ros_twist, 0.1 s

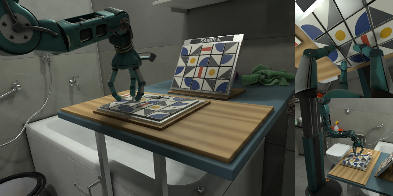R 430 85 59, 0 2 -100, -80 -60 -1, 56, tips 0 -35 152, 32 18 153, -32 19 153. Base. Camera 43 -473 211, 62 75 -24, 75 -65 -8

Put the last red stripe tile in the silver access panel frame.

twist: {linear: {x: 0.120, y: 0.193, z: 0.011}, angular: {x: 0.11, y: 0.04, z: 0.06}}
gripper: {position: 0.054}
thumb: {thumb_x: 0.000, thumb_y: 0.000, thumb_z: 0.000}
index: {index_x: -0.003, index_y: -0.006, index_z: 0.012}
middle: {middle_x: 0.000, middle_y: 0.000, middle_z: 0.000}
cmd_vel: {linear: {x: 0.000, y: 0.000}, angular: {z: 0.00}}
